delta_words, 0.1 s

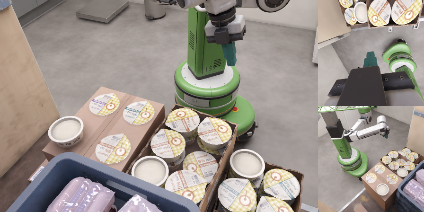R 182 470 657, 27 96 -12, -87 29 39, 0. Camera 1036, -4 70 71, 100 6 0

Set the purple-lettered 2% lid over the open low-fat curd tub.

R left 52 down 16 away 4 tipnear 2 cw 9 tipright 3
